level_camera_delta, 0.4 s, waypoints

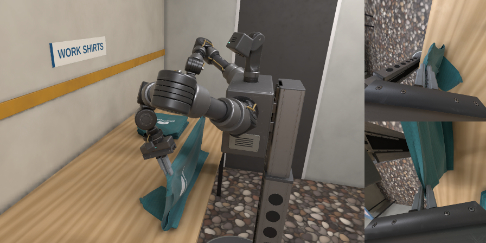R 126 515 1458, 38 92 -10, -89 40 24, 7. L -33 515 862, 38 92 -10, -89 40 24, 4. Base. Camera 749, 1 35 94, 100 -3 0

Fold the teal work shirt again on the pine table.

R477527507503500511498 L478526506503500512496 B500500500
